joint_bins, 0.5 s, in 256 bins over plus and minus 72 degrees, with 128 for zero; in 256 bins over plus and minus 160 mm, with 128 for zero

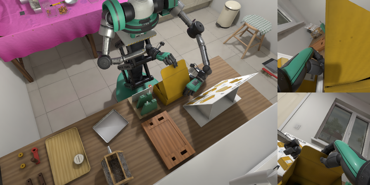R joints 26 31 -69 127 -60 -62 87, 439 34 1031, 84 28 -47, 49 1 87, 0, tips 15 40 123, 23 53 125, 5 53 125, -9 40 58, -21 40 53. L joints 62 28 -69 57 119 -52 -76, 584 62 856, 7 -30 -95, -22 92 -31, 0, tips 15 -41 124, 24 -49 125, 5 -49 125, -10 -42 60, -21 -40 54. Torso joints 300. Base. Camera 969 -570 1883, -46 29 -84, 49 87 3

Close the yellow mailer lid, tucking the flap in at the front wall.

128 125 117 98 70 122 170 0 128 128 128 128 127 128 128 128 128 127 129 128 128 129 127 128 128 128 127 128 128 128 0 130 114 122 125 135 125 127 135 124 128 128 127 128 127 127 128 128 128 128
